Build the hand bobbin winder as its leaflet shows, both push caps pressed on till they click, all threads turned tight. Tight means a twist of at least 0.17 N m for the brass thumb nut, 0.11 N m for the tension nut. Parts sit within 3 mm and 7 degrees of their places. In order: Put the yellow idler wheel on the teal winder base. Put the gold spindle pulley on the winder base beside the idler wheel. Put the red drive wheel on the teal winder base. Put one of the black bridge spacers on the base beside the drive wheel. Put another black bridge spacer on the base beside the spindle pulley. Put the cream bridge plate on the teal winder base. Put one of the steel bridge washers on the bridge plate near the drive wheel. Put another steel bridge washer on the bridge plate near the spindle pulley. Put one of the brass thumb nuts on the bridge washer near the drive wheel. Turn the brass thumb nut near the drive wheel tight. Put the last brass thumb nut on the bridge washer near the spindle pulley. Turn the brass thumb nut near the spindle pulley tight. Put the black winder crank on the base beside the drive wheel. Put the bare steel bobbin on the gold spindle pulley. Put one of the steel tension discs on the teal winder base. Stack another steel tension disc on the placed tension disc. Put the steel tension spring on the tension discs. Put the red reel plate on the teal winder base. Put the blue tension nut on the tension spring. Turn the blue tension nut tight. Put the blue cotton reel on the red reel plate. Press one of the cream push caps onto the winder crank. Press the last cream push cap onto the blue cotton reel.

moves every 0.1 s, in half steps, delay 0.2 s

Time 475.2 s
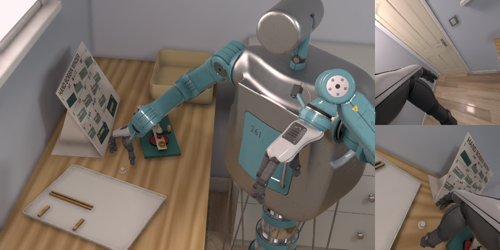C533 R455778622500600500427500568084t515498625i524596626m506596625e513730667 L553670461500600500576500565096t515512623i521394624m504394625e623667452

Rt500505501i500498500m500497500
Rt500498500i500501500m500501500
Rt500499500i500501500m500499500
Rt500502500i501500500m500498500
Rt500499499m500499500
Rt500499500i500500499m500499500
Rt500504500i499498500m500497500
Rt500501500m501500500
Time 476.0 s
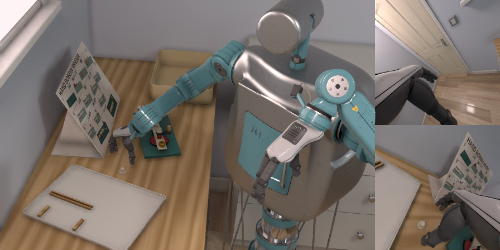C533 R456778622500600500427500568079t515501625i524595626m506593625e513730668 L553670461500600500576500565096t515512623i521394624m504394625e623667452

R502498499t500504500i500499500m500498500
Rt500499500i500499500
R501500502t500500499i500501500m500499500
Rt500505500i500498500m500497500
Rt500499500i500499500m500499500
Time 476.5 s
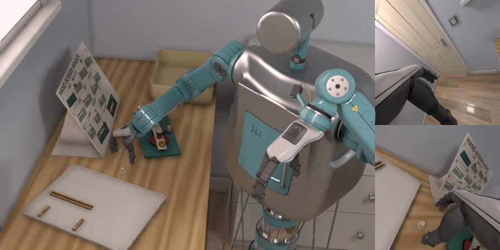C533 R456777622500600500427500568075t515502625i524594626m506591625e513730668 L553670461500600500576500565096t515512623i521394624m504394625e623667452

Rt500504500i500497500m500498500
Rt500501500i500499500
Ri500496500
Ri501500500
Rt500505500i500498500m500497500
Rt500501500i500498500m500498500
Rt500502500i500496500m500497500
Ri500496500
Rt500502500i500499500
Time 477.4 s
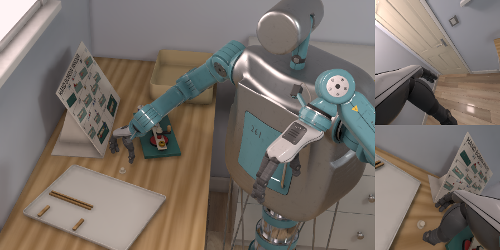C533 R456777623500600500427500568065t515508625i524589626m506587625e513730668 L553670461500600500576500565096t515512623i521394624m504394625e623667452

Rt500507500i500498500m500497500
Rt500501500i500499500m500499500
Rt500504500i500497500m500497500
R501500502t500499500i500498500
Rt500502500i500495500m500496500
Ri500495500
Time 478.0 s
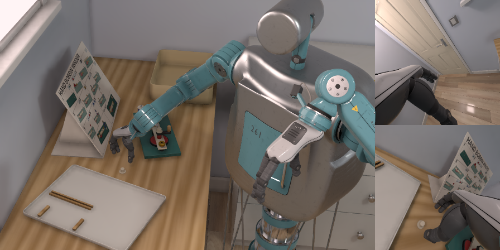C533 R456777623500600500427500568057t515512625i524585626m506583625e513730668 L553670461500600500576500565096t515512623i521394624m504394625e623667452

Rt500503500i500499500
Rt500501500i500499500
Ri500499500
R501498502t500504500i500496500m500497500
Rt500501500i500498500m500498500
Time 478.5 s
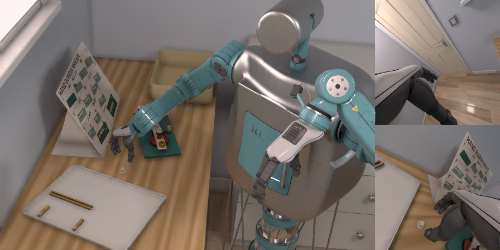C533 R456777623500600500427500568052t515514625i524581626m506580625e513730668 L553670461500600500576500565096t515512623i521394624m504394625e623667452

R500500500t500502500
Rt500507499i500497499m500496499
Rt500501500i500499500m500499500
Rt500505499i500496499m500497499
Rt500499500i500501500m500501500
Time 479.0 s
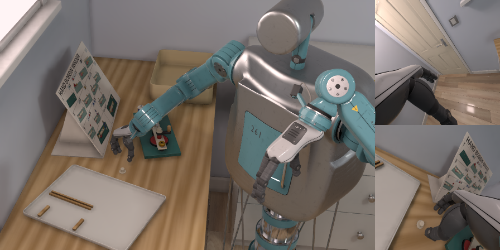C533 R456777623500600500427500568046t516517624i524578625m506578625e513730668 L553670461500600500576500565096t515512623i521394624m504394625e623667452

R501500502t500504500i500499500m500498500
Rt500499501i500499501
Rt500502500i500498500m500499500
Rt499498500i500498500
Rt499500500
Rt500504499i500498500m500498500
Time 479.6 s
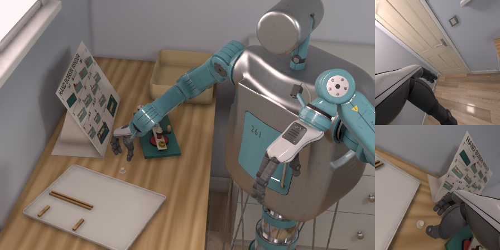C533 R456777623500600500427500568040t515520624i524574625m506575625e513730668 L553670461500600500576500565096t515512623i521394624m504394625e623667452

Rt500502500m500499500
Rt500502500i500499500
Rt500505500i500497500m500498500
Rt500500501i500500501m501500500
Rt500504499i500498500m500498500
Rt500499500i500498500
R501508502t500502500i500495500m500496501
R504522503i500496500m500496500
R504532503t500503500i500496500m500496500
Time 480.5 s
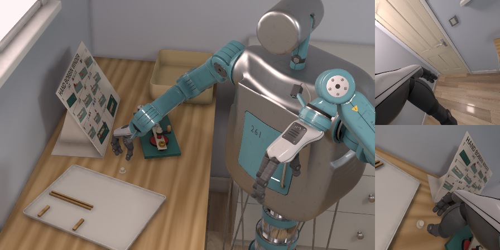C533 R456777623500600500427500568031t515526624i524571625m506572625e513730668 L553670461500600500576500565096t515512623i521394624m504394625e623667452

R503538501m500499500
R501532502t500506498i500496499m500497499
Rt500501500i500499500m500499500
Rt500504499i500498499m500498499
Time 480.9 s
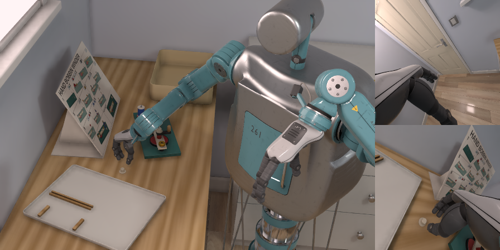C533 R457783624500600500427500568025t515527624i524566626m506568625e515731668 L553670461500600500576500565096t515512623i521394624m504394625e623667452

Rt500506499i500497499m500497499
Rt500498500i500501500m500499500
R499502498t500496501m500500501
R496512493
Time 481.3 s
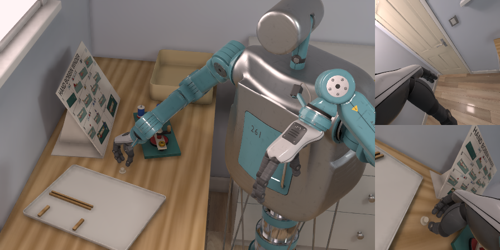C533 R457785624500600500427500568016t515533623i524563624m506565624e516732668 L553670461500600500576500565096t515512623i521394624m504394625e623667452

R490524487499502498500
R491530489e494510485
R497528495
R499518498
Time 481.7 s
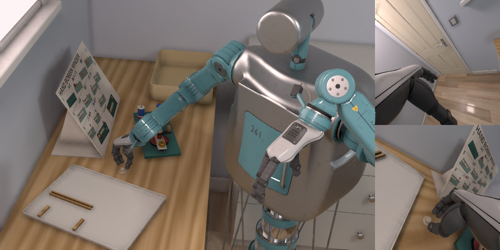C533 R456789622501600500427501569023t515528624i524565625m506566625e515734665 L553670461500600500576500565096t515512623i521394624m504394625e623667452

R500506500
hold
Rt500503500i500498500m500497500
Rt500505500i500496500m500495500
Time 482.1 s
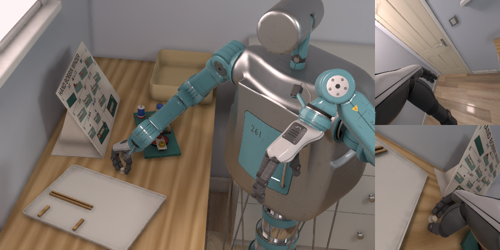C533 R455792622501600500427501569023t515528624i524565625m506566625e515734664 L553670461500600500576500565096t515512623i521394624m504394625e623667452

Rm500495500
Rt500504500i500496500m500495500
Rt500504500i500496500m500495500
Rt500504500i500496500m500495500
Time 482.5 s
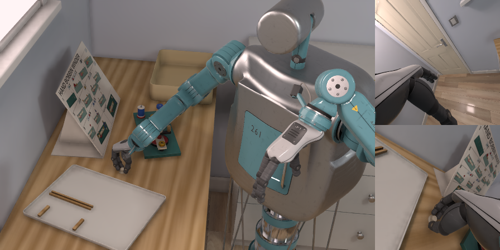C533 R455791622501600500427501569014t515533624i524562625m506561625e515734664 L553670461500600500576500565096t515512623i521394624m504394625e623667452

Rt500499500i500496500m500495500
R500502500i500495500m500494500
Ri500495500m500499499
Ri500495500
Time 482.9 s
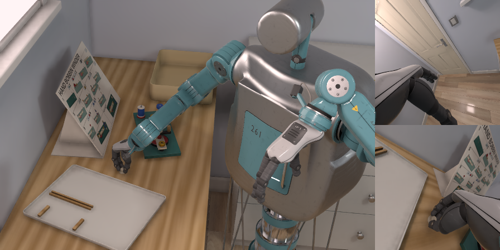C533 R455791622500600500427500569010t516533625i524558625m506557626e515734664 L553670461500600500576500565096t515512623i521394624m504394625e623667452

Rt500502499i500497500m500499499
Rt500508498i499498499m500495499
Rt501513497i498496498m500493498
Rt501512497
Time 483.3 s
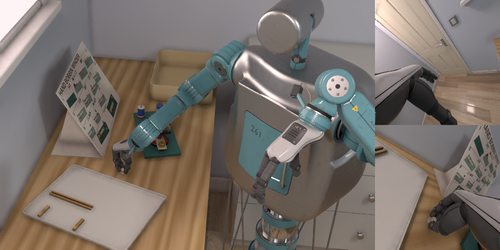C533 R455791622500600500427501569009t515531624i524554626m506555625e515734664 L553670461500600500576500565096t515512623i521394624m504394625e623667452

Rt501512497i499495498
Rt501513496i499494497m499494497
Rt501515495i499493497m499493497
Rt501517495
Rt501516495
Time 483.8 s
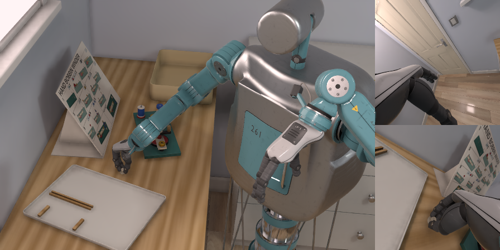C533 R455791622501600500427501569007t515532624i524554625m507554625e515734664 L553670461500600500576500565096t515512623i521394624m504394625e623667452

Ri498493497
R500496500
R500486500
R500472509500502500500
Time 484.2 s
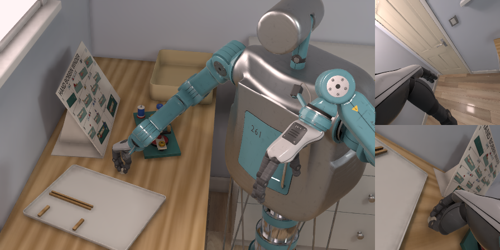C533 R455791622501600500427501569006t516533624i524555625m506554625e515734664 L553670461500600500576500565096t515512623i521394624m504394625e623667452

R504458528500506500500
R507446549500510500500
R510434568500516500500
R510426579500518500500
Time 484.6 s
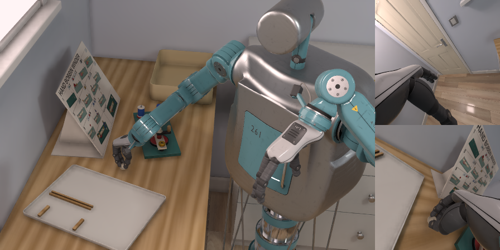C533 R456786624500600500429501570006t515534624i524555625m506554625e515732667 L553670461500600500576500565096t515512623i521394624m504394625e623667452

R510422584500520500500e530460545
R513432589502522499500m499492496
R514450598502524499500
R515470609503526501500
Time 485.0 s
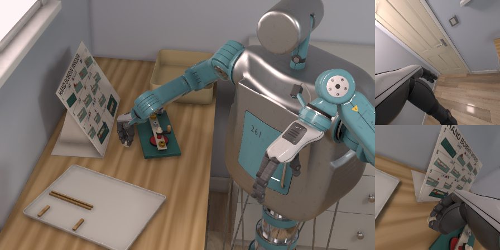C533 R458771640500600499438501578006t515534624i524555625m506554625e521724676 L553670461500600500576500565096t515512623i521394624m504394625e623667452

R516488615503526501500e561484519
R516498615502528499500
R516502615502528499500
R516506615503528501500
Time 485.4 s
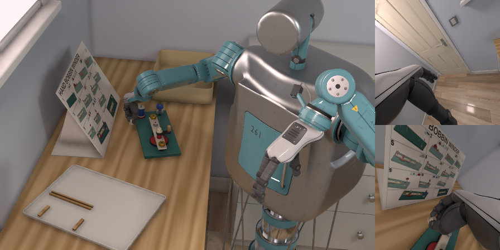C533 R461763665500600499455501589006t515534624i524555625m505553625e536720682 L553669461500600500576500565096t515512623i521394624m504394625e623667452

R518512614501526502500e534492504
R516518610500526500500e525492504
R515522609503526501500e514496501
R512524592503522501500e507500501
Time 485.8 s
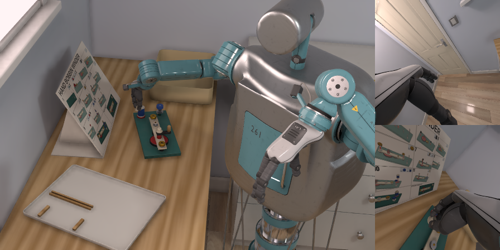C533 R464765686500600499471501596006t515534624i524555625m505553625e542719683 L553670461500600500576500565096t515512623i521394624m504394625e623667452

R509526566503516501500
R504522537
R502510515500504500500
hold
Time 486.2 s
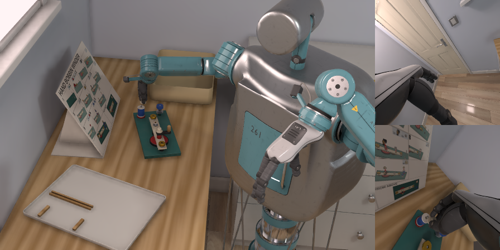C533 R467770706500600500488500599006t515534624i524555625m505553625e544719683 L553670461500600500576500565096t515512623i521394624m504394625e622667452

hold
hold
hold
hold
hold
